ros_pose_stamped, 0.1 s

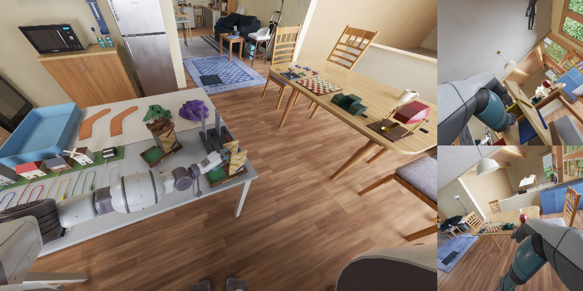R 338 -593 608, 73 31 -61, 36 -93 -5, 119, tips 21 -14 152, 30 130 154, 6 130 155. L 573 -89 120, 47 -70 -53, -20 50 -84, 10, tips 21 -43 153, 29 -72 155, 6 -73 154. Base. Head -4 48. Camera 128 -6 731, 66 -5 -75, -8 -100 0
right_pose: {position: {x: 0.3379, y: -0.5934, z: 0.6077}, orientation: {x: -0.885, y: -0.155, z: -0.428, w: 0.102}}
right_gripper: {position: 0.1190}
right_thumb: {thumb_x: 0.0213, thumb_y: -0.0136, thumb_z: 0.1519}
right_index: {index_x: 0.0299, index_y: 0.1296, index_z: 0.1536}
right_middle: {middle_x: 0.0057, middle_y: 0.1303, middle_z: 0.1545}
left_pose: {position: {x: 0.5730, y: -0.0887, z: 0.1204}, orientation: {x: -0.206, y: 0.850, z: -0.454, w: 0.168}}
left_gripper: {position: 0.0096}
left_thumb: {thumb_x: 0.0207, thumb_y: -0.0425, thumb_z: 0.1528}
left_index: {index_x: 0.0293, index_y: -0.0724, index_z: 0.1548}
left_middle: {middle_x: 0.0059, middle_y: -0.0726, middle_z: 0.1540}
base: {forward: 0.0000, left: 0.0000, turn_left: 0.000}
head: {pan: -0.076, tilt: 0.843}

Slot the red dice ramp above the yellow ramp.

right_pose: {position: {x: 0.3377, y: -0.5935, z: 0.6078}, orientation: {x: -0.885, y: -0.155, z: -0.428, w: 0.102}}
left_pose: {position: {x: 0.5729, y: -0.0886, z: 0.1206}, orientation: {x: -0.206, y: 0.850, z: -0.454, w: 0.168}}
left_gripper: {position: 0.0187}
left_thumb: {thumb_x: 0.0208, thumb_y: -0.0381, thumb_z: 0.1528}
left_index: {index_x: 0.0292, index_y: -0.0779, index_z: 0.1539}
left_middle: {middle_x: 0.0059, middle_y: -0.0769, middle_z: 0.1541}
base: {forward: 0.0000, left: 0.0001, turn_left: 0.000}
